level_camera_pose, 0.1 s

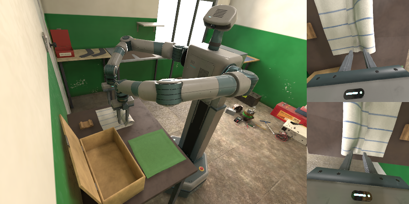R -236 683 914, 0 100 0, -87 0 -50, 40. L -128 684 723, 0 100 0, 87 0 50, 40. Base. Camera 739, 6 58 81, 99 -10 0
R441671478500600500413500450040 L468671431500600500587500550040 B500500500

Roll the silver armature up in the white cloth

R442664477 L469663429
